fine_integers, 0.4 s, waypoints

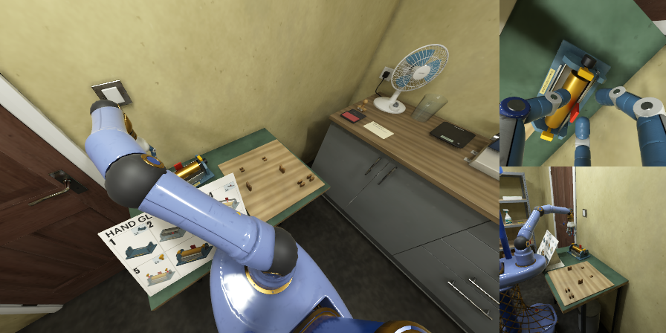R 592 215 218, 5 -2 -100, 99 14 5, 33, tips 0 -24 146, 22 12 146, -21 12 147. Base. Camera 4 110 748, 53 -34 -77, -54 -84 0
59225,21536,21835,20341,23304,289,3308,0,-2430,14644,2159,1236,14632,-2124,1211,14652,0,0,0

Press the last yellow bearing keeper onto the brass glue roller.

done
